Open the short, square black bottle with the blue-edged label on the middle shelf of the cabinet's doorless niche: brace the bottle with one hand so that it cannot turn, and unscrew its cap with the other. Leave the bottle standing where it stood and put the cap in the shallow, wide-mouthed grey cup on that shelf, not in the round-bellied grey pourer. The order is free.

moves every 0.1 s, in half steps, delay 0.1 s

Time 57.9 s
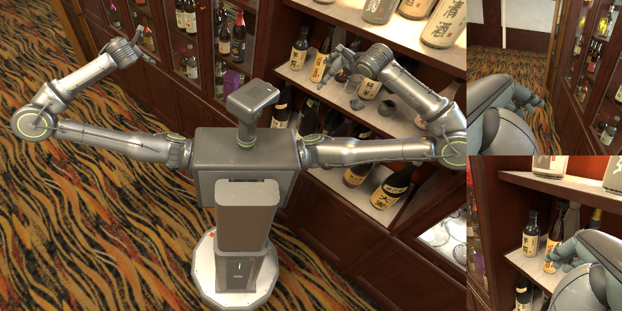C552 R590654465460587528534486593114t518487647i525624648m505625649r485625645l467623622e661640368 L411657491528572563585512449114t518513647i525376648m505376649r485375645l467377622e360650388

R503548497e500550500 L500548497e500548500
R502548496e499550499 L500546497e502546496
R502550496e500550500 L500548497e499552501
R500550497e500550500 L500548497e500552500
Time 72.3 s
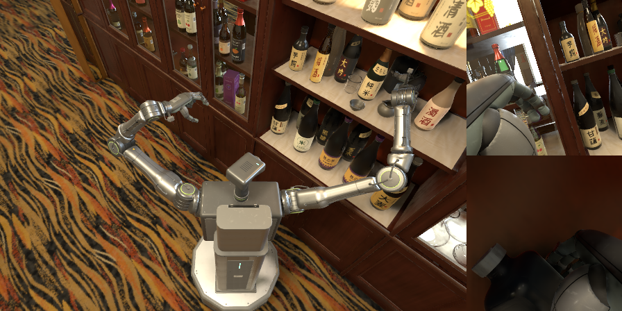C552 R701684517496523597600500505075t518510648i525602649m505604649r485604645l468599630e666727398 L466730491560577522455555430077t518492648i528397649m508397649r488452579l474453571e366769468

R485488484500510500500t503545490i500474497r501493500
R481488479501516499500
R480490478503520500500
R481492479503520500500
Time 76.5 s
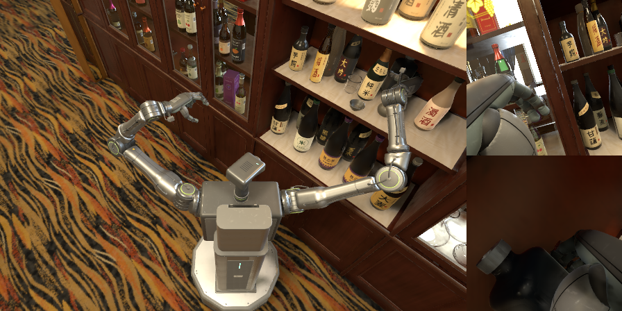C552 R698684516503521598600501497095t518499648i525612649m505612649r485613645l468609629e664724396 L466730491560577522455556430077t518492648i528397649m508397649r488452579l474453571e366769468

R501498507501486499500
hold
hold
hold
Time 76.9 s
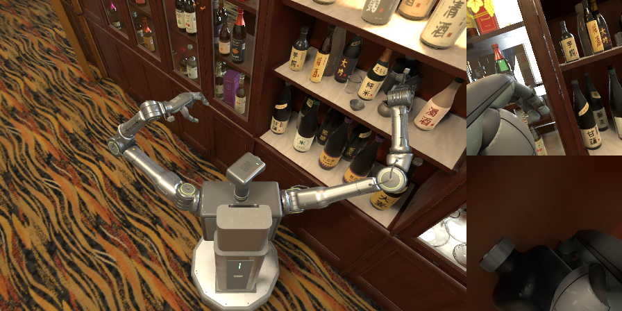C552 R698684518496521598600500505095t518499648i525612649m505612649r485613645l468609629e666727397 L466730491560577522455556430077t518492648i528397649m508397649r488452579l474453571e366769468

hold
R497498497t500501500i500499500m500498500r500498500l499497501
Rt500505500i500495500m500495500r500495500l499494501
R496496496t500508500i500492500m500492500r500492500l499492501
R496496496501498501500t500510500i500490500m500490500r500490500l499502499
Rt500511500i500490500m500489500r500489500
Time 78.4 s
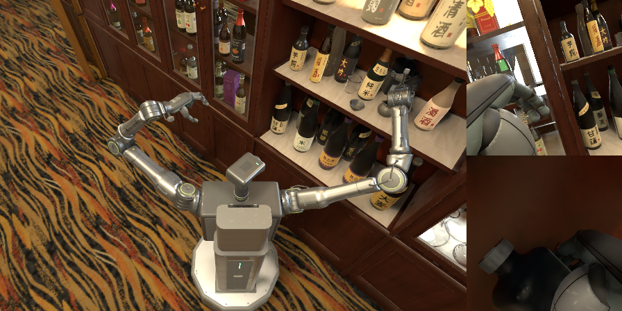C552 R697684518495520598600500505073t518509648i524600649m505600649r485600645l468604630e667728397 L466730491560577522455556430077t518492648i528397649m508397649r488452579l474453571e366769468

Rt503548489l499499500
hold
hold
Ri500473496l500499500
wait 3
R498490494 L509496498503506503500
R494480490 L519494497505514503500
R488464481 L529492496510522505500
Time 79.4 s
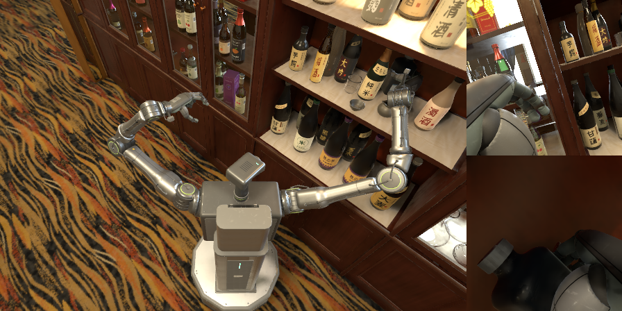C552 R697684518495520598600500505073t518509648i525600649m505600649r485600645l467602630e667727397 L467730491560577522454556431077t518492648i528397649m508397649r488452579l474453571e367769468

R483446469 L532490493511526506500
R476436452501498499500 L533488492511528506500
R472432439501496499500t508548490r500493500l500499500 L536488492514530506500
R473440428501492499500 L540488494514530506500
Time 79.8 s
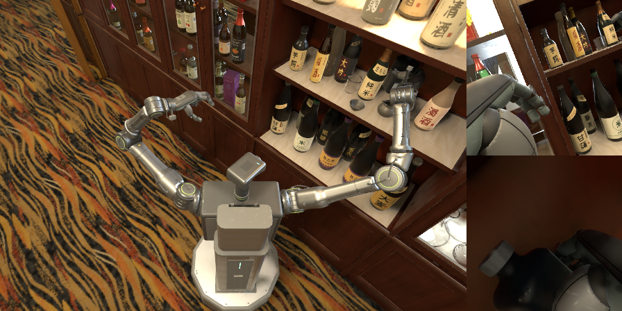C552 R696678514494520598600501506073t515509648i525600649m505601649r485601645l467602630e662723395 L473728491560578518443557441077t518492648i528397649m508397649r488452579l474453571e374769477

R472448420501490499500 L543490494514530506500
R470458417501490499500 L542490493514530506500
R467462420501490499500 L542490493514530506500
R462468427501488499500 L540488494514530506500
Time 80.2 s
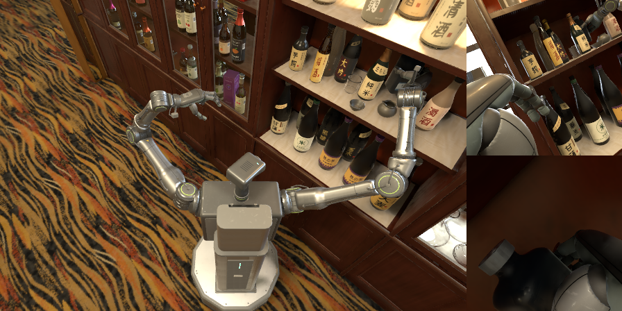C552 R691669500489519597599500511073t516509648i525600649m505601649r485601645l467601630e661723387 L482727490559580512429559460077t518492648i528397649m508397649r488452579l474453571e388770490

R459470432501488499500 L540490494512530505500
R454476439500488500500 L540490494512532505500
R448478444500486500500t508548490m500485498r501493499l500499500 L542490493512532505500
R435482448499484499500 L542490493515530505500
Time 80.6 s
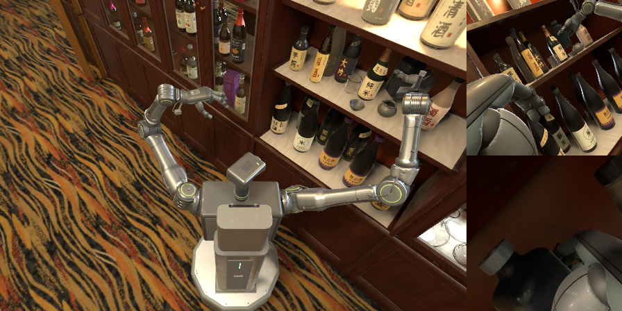C552 R684665489483519597598500518073t516509648i525600649m505601649r485601645l467601630e661725381 L489725489558581507421558479077t518492648i528397649m508397649r488452579l474453571e400770499

R426484453499480499500 L542492490515530505500
R416488460499478501500 L542492490515530505500
R409492466499476501500 L543492491514530504500
R402496474499474501500 L543492491514530504500
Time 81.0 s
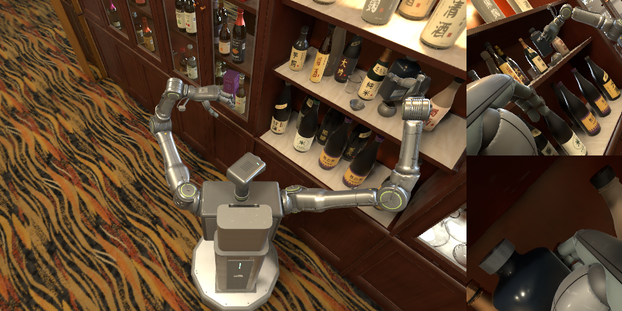C552 R673663482473519594596500527073t517509648i524600649m504600649r485601645l467600630e660726377 L496724488556583504418556497077t518492648i528397649m508397649r488452579l474453571e410769504

R398498478500470500500 L542492493514530504500
R392502484500468500500 L543490491515530505500
R389506486500466500500 L545492490514530504500
R383510489500466500500 L545492490514530504500
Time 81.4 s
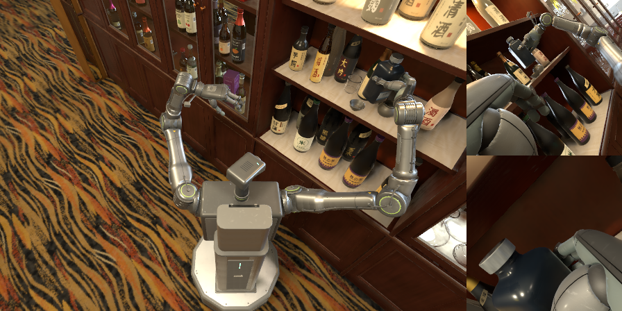C552 R652664478456519588589500545073t517509648i524600649m504600649r485601645l467600630e658726372 L505723487554584501417553520077t518492648i528397649m508397649r488452579l474453571e428767509

R377512491500464500500 L545492490514530504500
R374516494501462499500 L543492488514532504500
R377524497501462499500 L545494487515532502500
R382536503499462499500 L545494490515530502500
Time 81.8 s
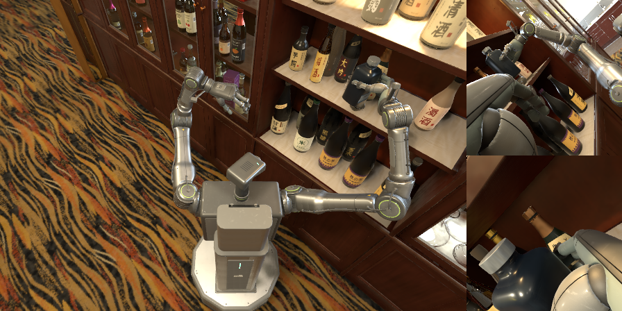C552 R633667477441520578580500560073t517509648i524600649m504600649r485600645l467600630e657726370 L513722485552585498421549537077t518492648i528397649m508397649r488452579l474453571e438765511

R388548509496462496500 L546494489515530502500
R392560513495462491500 L545494487514530504500
R397570516495464488500 L545494487514530504500
R403578517494466487500 L545494487515530502500
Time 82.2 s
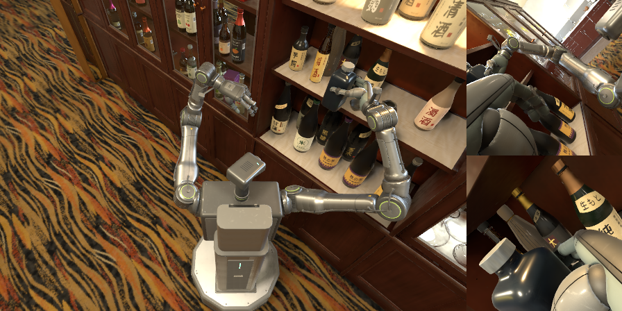C552 R612676478426522563565499576073t517509648i524600649m504600649r485600645l467600630e659728371 L521721484550587496429543556077t518492648i528397649m508397649r488452579l474453571e452763511

R407584518492466485500 L546496486514530501500
R411588517491466484500 L546496486514530501500
R415592516491468484500 L546496486514532501500
R420596512491470484500 L546496486515532502500
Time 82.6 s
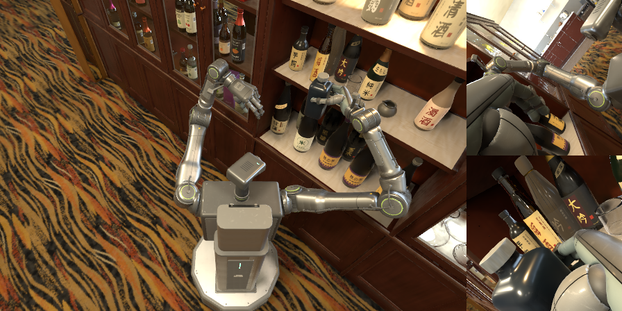C552 R593693481416533544546498589073t517509648i524600649m504600649r485600645l467600630e662729376 L531720482547588494442536573077t518492648i528397649m508397649r488452579l474453571e467758509

R424600511491472484500 L546496483515530502500
R429602507490472482500 L545498484514528501500
R432606504490474482500 L542498484514528501500
R436606500490474482500 L536498487511526501500
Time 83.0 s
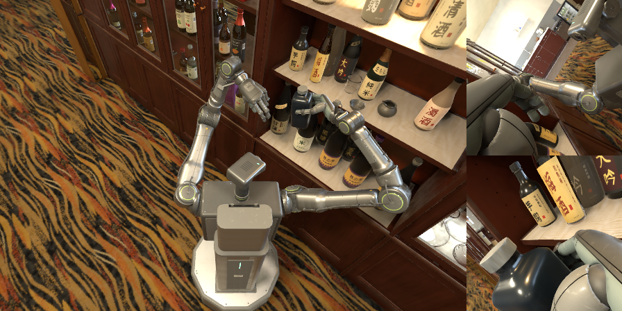C552 R582710483414542529532499595073t517509648i524600649m504600649r485600645l467600630e662728378 L538720480545589493455529584077t518492648i528397649m508397649r488452579l474453571e476755506

R441606494490476485500 L533498486511524501500
R443602487490478485500 L529500488510520502500
R443598478491480487500 L525500489510516502500
R448590474494484487500 L513500491506510500500
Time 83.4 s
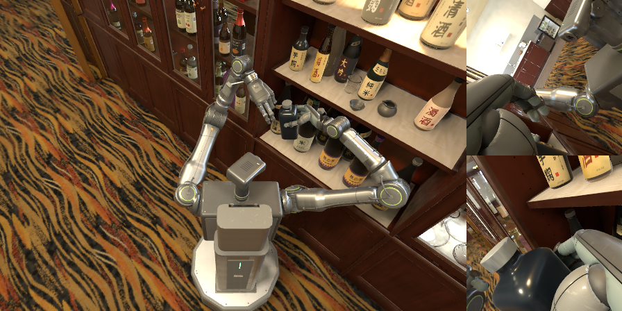C552 R571730482415552513517503598073t518509648i524600649m504600650r485600645l467600630e661725381 L545720478543590492469523592077t518492648i528397649m508397649r488452579l474453571e485752503

R454580472495486488500
R462568472494488490500
R470554476495490491500 L497498497
R483532483
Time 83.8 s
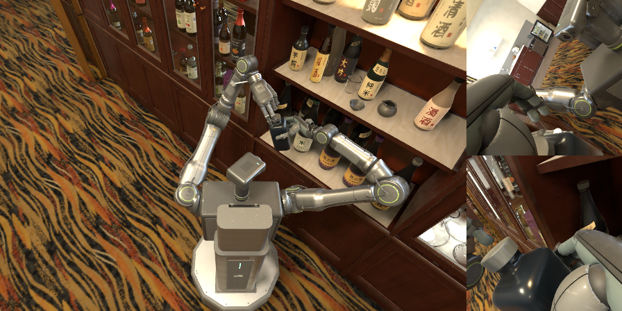C552 R562746477418558504508505600073t518509648i524600649m504600650r485600645l467600630e656721380 L547721477542590492473521594077t518492648i528397649m508397649r488452579l474453571e487750501

hold
hold
hold
hold
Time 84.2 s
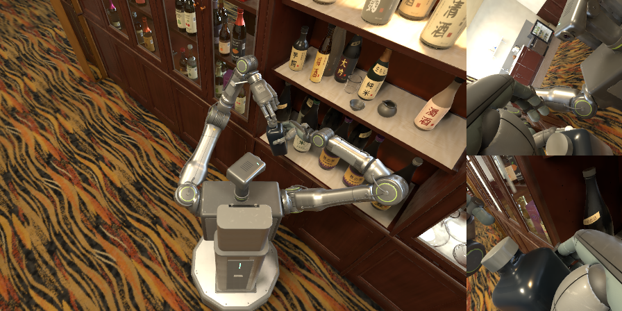C552 R560751475419559501506506600073t518509648i524600649m504600650r485600645l467600630e655719380 L547721477543590492473521594077t518492648i528397649m508397649r488452579l474453571e487750501

hold
R499494496
hold
L496496498
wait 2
R500492497500498497500
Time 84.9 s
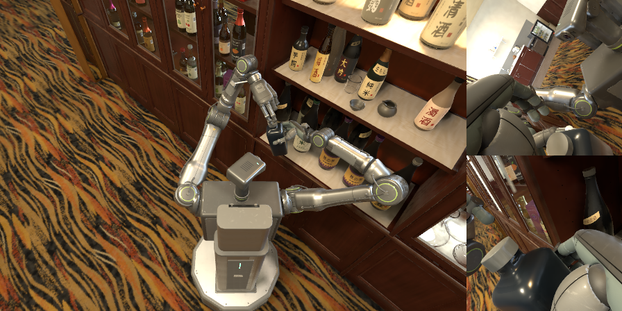C552 R560751475419559501506506600073t518509648i524600649m504600650r485600645l467600630e655719380 L547720478543590492473521594077t518492648i528397649m508397649r488452579l474453571e487750501

hold
hold
R505502506502502493500 L502508506t500497500i500503500m500503500
R510510515504504486500 L510520515t500494500i500506500m500505500
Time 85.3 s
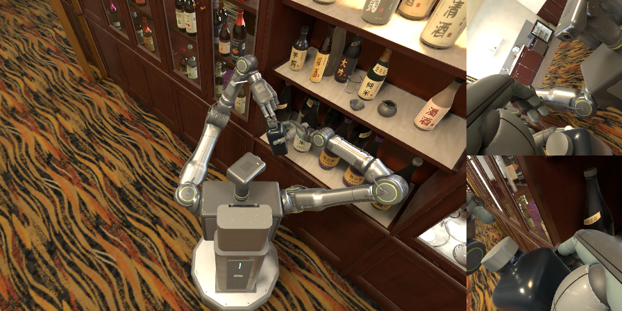C552 R560751475420560500505506600073t518509648i524600649m504600650r485600645l467600630e655719380 L547720478543590492473521594077t518492648i528397649m508397649r488452579l474453571e487750501

R513516521505506482500 L517534517t500490500i500509500m500505500
R513514521505506482500 L521542511t500496500i500504500m500505500
R508508512 L521544503501502499500t500496500i500504500m500505500
R505500503 L519542497m500502500
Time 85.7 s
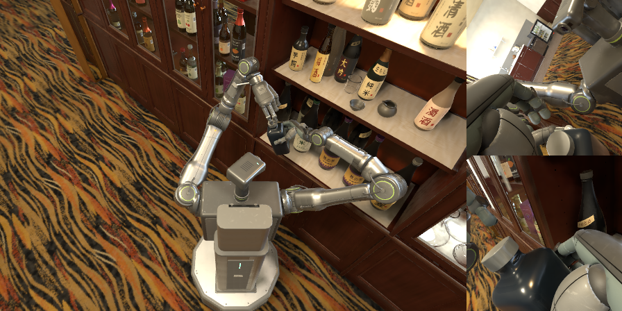C552 R563755479426567504509503600073t518509648i524600649m504600650r485600645l467600630e650715380 L550727481543590492473521594063t518484648i528404649m507403649r488452579l474453571e490757502

Rt505548489m502485497r499494500l500499500 L516536494t501483498i500509499m500507499r500499497l501500498
L513530494t500499500i500501500m500502500r501500500l501500500
L509524495t500494499i500503499m500505499r501500500l501500499
L506518495t499508500i500497500m500498500r500500501l500500501
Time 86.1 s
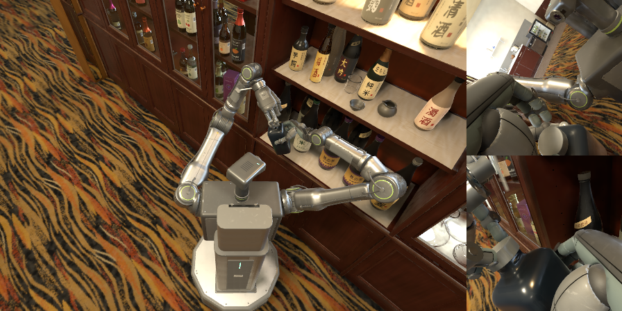C552 R563756479426568505509502600073t518509648i524600649m505600650r484600645l468600630e650715380 L553733480543590492474521594048t519475647i528410649m507409649r488452577l475453570e492762503

L502510496t499504500i500498500
hold
hold
hold
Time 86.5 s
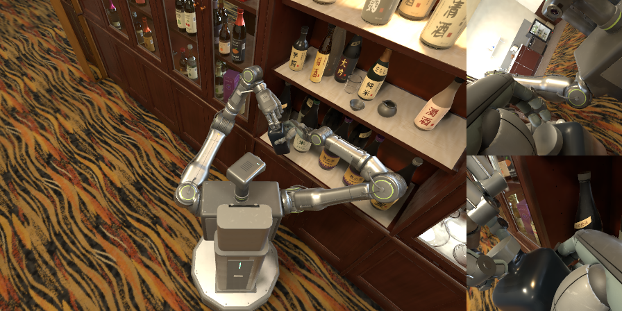C552 R563756479426568505509502600073t518509648i524600649m505600650r484600645l468600630e650715380 L554735480543590492474521594057t518481648i528407649m507407649r488452578l474453571e493764503

L500498497t500496500i500503500m500503500
L501498499500498500500t500493500i500507500m500506500
L501496499t500490500i500510500m500509500
L501496499t500489500i500511500m500510500
Lt500494500i500511500m500511500
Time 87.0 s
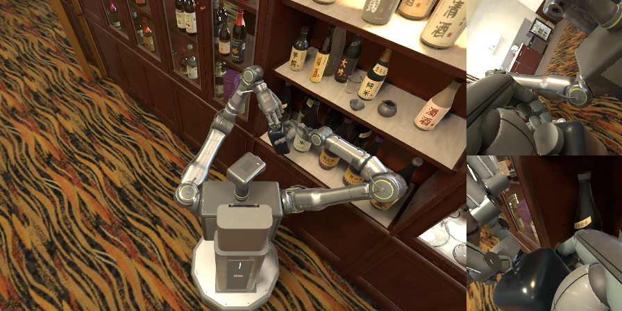C552 R563756479426568505509502600073t518509648i524600649m505600650r484600645l468600630e650715380 L555735481543590492473521594039t518473648i528417649m507416649r488452578l474453571e494764503

Lt500504500i500499500m500511500
Lt501484496i499507498m500505498r500500499l501500499
Lt503465489i498514496m499510495r500500496l501500497
Rt503548490i500472496r501493499l500499500 Lt504458485i498518494m499513493
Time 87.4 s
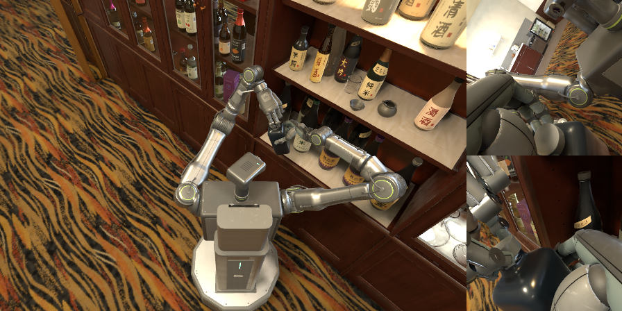C552 R563756479426568505509503600073t518510648i524600649m505601650r484600645l468600630e650715380 L555735481543590492473521594036t517472648i528419649m507419649r488452577l475453570e494764503

Lt504468490i498515496m499512495r500500496l501500497
Lt504468490i498518495m500514495r500500497l501499497
Lr500500497l501499497
Lr500499497l500499497
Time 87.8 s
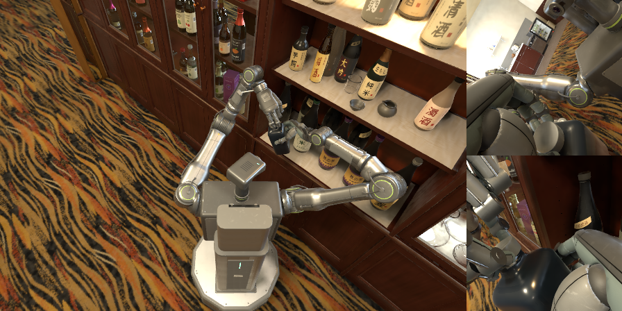C552 R563756479426568505509502600073t517509648i524600649m505600650r484600645l468599630e650715380 L555735481543590492473521594035t518471647i529418649m507419649r488452572l475452565e494764503

Lr500499497l500500497
hold
L497498497500498500500r500499497l500499497
L497498497497492500500
Rt505548489m500484496l499499500 L497498497493482501500
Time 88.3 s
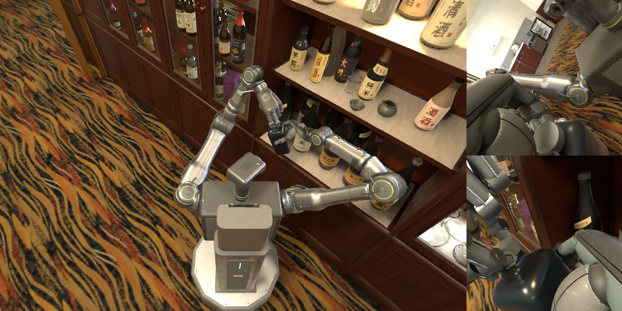C552 R563756479426568505509502600073t517509648i524600649m505600650r484600645l468599630e650715380 L555735481543590493471521593035t518471647i529418649m507419649r489451568l474451561e494764503

L496498496486472502500r499498498l500499499
L496496496481464503500t505466489i496519494m499515494
L496496498479456503500t507462487i496521494m499517493
Rr501493499l500498500 L496496498476448503500t510458484i496522493m499520492
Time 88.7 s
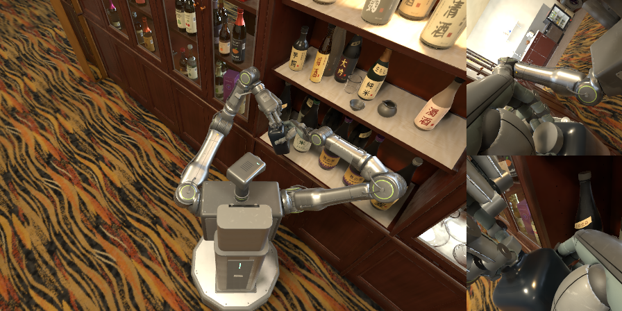C552 R563755479426567505509503600073t518510648i524600649m505600650r484600645l467599630e651716380 L555735480542590492453529583034t512471647i529419649m507418649r488449567l474450560e491768505

L496496498471436504500t513456483i496523493m500521491
L496496498466428506500t515456483m500522491
Rt503548489l501498500 L497496497461420508500t517456482i496520493m499523490
L497496500460414506500t520456482
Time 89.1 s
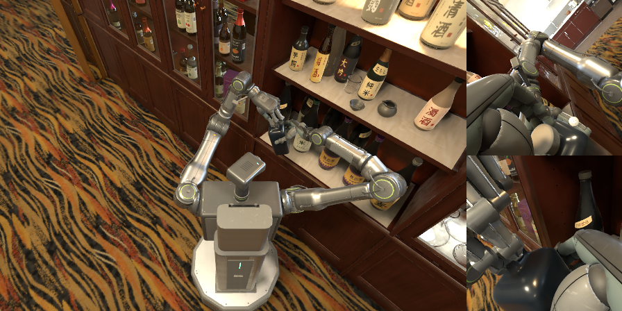C552 R564755479426567504508503600073t519510648i524601649m505600650r485600645l467598630e651716381 L555735480542590492428538557032t506470646i529423649m509417649r488449567l474450560e487772507

L497496500457410506500t523456482m498524489
L496496498457408506500
L496496496457408506500t513456482i495523492m499523490
L498494494460412506500t505457482i496525491m499521491
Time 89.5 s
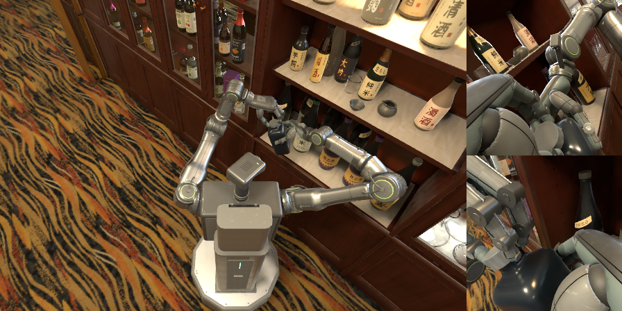C552 R563756479427568504508503600073t518509648i524600649m505600649r485600644l468598630e651716381 L555735481542590492409542502033t524470647i529418649m507419648r488449567l474450560e484774509

L498494494464424505500
L499496496473440503500t501457482m501518492
L496496496483464502500
L496496496493482501500t500457482
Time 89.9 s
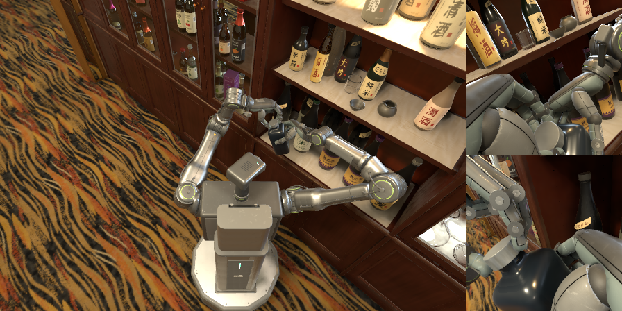C552 R564755479427568505509502600073t518509648i524600649m505600649r485600644l468598630e651715380 L555735481543590492419534453033t524470647i529418649m506420648r488449567l474450560e488770507

hold
Lt500457483m500519492
Rt503548490l500497500
hold
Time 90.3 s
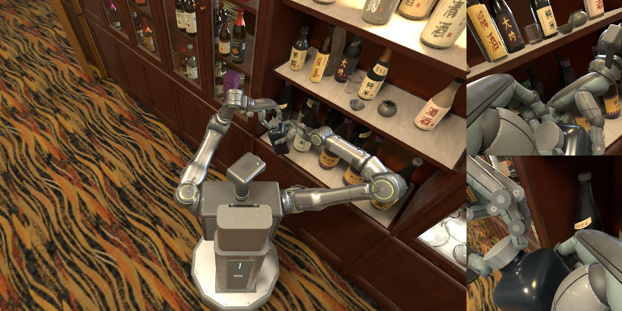C552 R563755479427568505509502600073t518509648i524600649m505600649r485600644l467598630e650715380 L555735481542590492420533450033t523470647i529419649m506420648r488449567l474450560e488769506

hold
Lt499457483
L499496496
hold
hold
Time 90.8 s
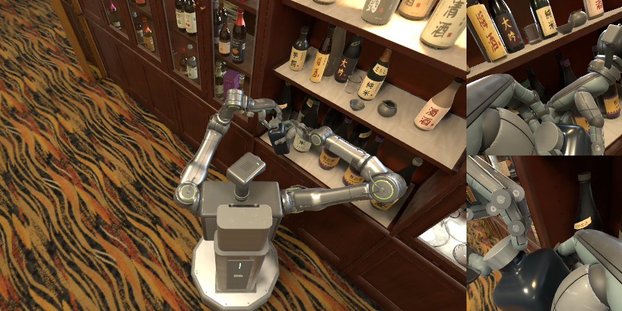C552 R563755479427568505509502600073t518509648i524600649m505600649r485599644l467597630e650715380 L555735480542590492420533450033t520470647i529419649m506419648r488449567l474450560e488769506

hold
Lt501467489i497518495m501516494
Lt500488498i499506499m500506499
Lt501500500i500499500m499500500
Lt501500500m500499500
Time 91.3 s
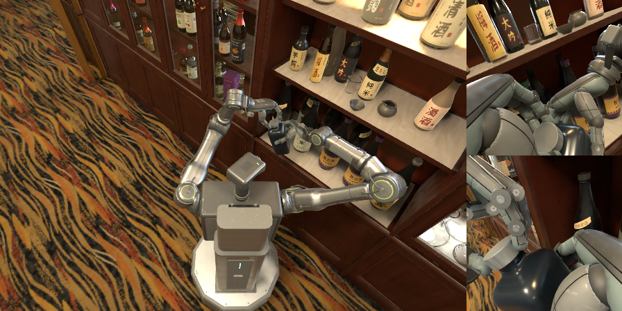C552 R563756479427568505509502600073t518509648i524600649m505600649r485599644l467597630e650715380 L555735480542590492420533450036t519472648i529418649m506418649r488449567l474450560e488769506

Lt500500499
Li500499499m500499499
Lt500502499i500497499m500498499
Lt499506500i500493500m500493500r500501502l500502502
Rt502549489 Lt499509500i499491500m501490500r500501505l500501504
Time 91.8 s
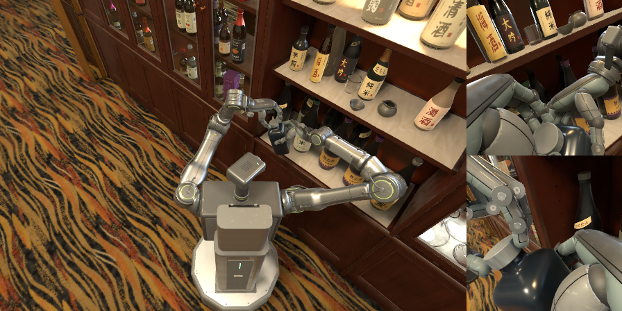C552 R563756479427568505509502600073t518509648i524600649m504600649r485599644l467597630e650715380 L555734480543590492420534451041t520474647i529415648m506416648r488449567l474450560e488769506

Lt499507501r500504506l501503505
Li499497500m501496500r500502507l501501506
Lt499500501m501500501r500500505
L497498497503504500500r500499504l500500504
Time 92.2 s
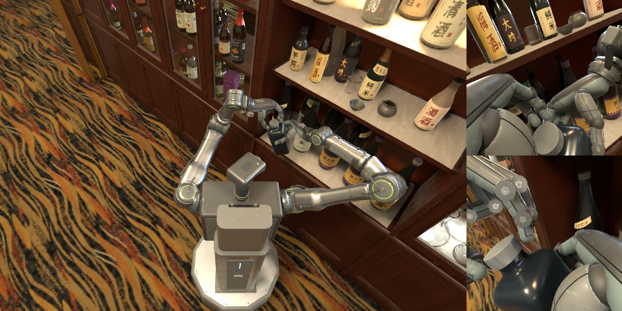C552 R563756479427568505509502600073t517509648i524600649m504600649r485599644l467598630e650715380 L555734480543590492420534451057t518482648i528408649m507407649r488453573l474453566e488769506

L497498497510520499500
L497498497519538497500r500500502
L497498497529562493500l501500501
L497498497536578492500r500500501l501500501
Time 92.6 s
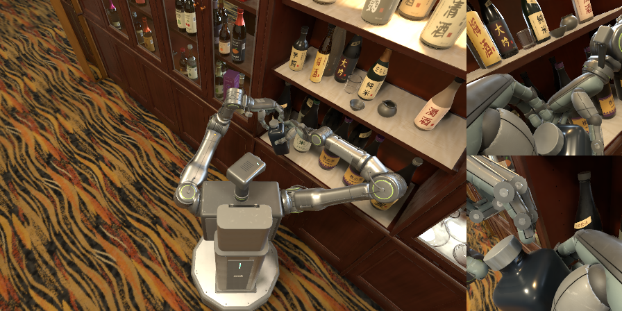C552 R563756479426568505509502600073t517509648i524600649m504600649r485599644l467598630e650715380 L555734480542590492415536461056t518481648i528408649m507407649r488452577l474453570e487770507

L496498498540588491500
L497498497543590491500
L499498499543592491500
L500498497543592491500
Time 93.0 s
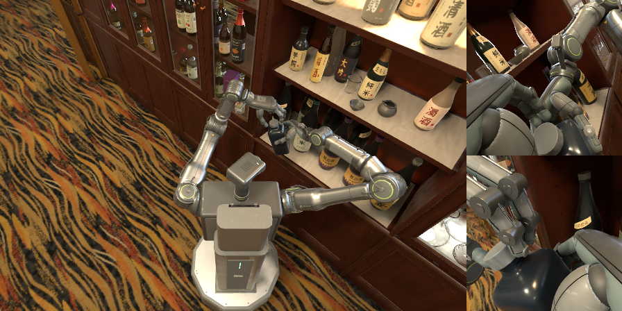C552 R563756479427568505509502600073t517509648i524600649m504600649r485599644l467598630e650715380 L555735480542591493412542523056t518481648i528408649m507407649r488452578l475453571e485774508

L500498497542592490500
L499498496545592490500
L497498497543588491500
L499498496536578492500
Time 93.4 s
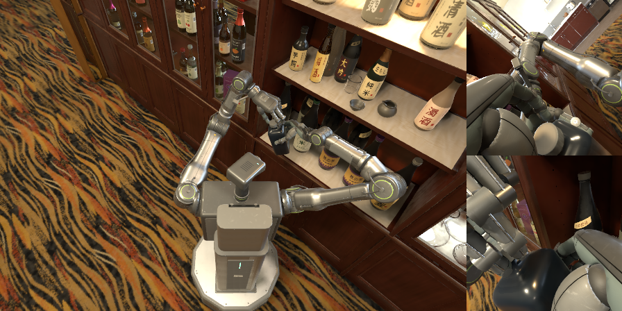C552 R563756479427568505509502600073t517509648i524600649m504600649r485599644l467598630e650715380 L555735480543590493443533575056t518481648i528408649m507407649r488452578l475453571e490768506

L499498496527560495500
L497496497516534497500
hold
hold
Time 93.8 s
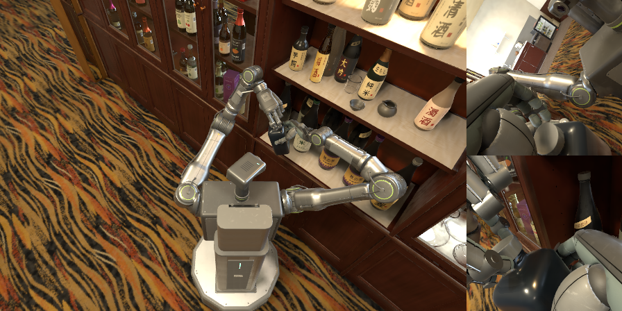C552 R563756479426568505509502600073t517509648i524600649m504600649r485599644l467598630e650715380 L556734480543590492473522594056t518481648i528408649m507407649r488452578l475453571e494763503

hold
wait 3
L497500497
hold
hold
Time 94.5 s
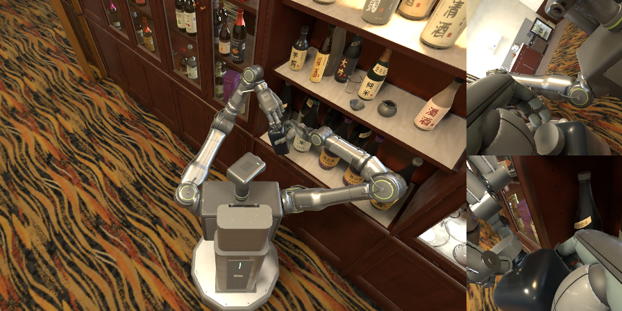C552 R563756479427568505509502600073t517509648i524600649m504600649r485599644l467598630e650715380 L555734480543590492473521594056t518481648i528408649m507407649r488452578l475453571e494763503

L497500497
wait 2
Lt500498500m500502500
Lt500495500i500504501m500505500
Lt500492500i500507501m500508500
Lt500490500i500510500m500510500
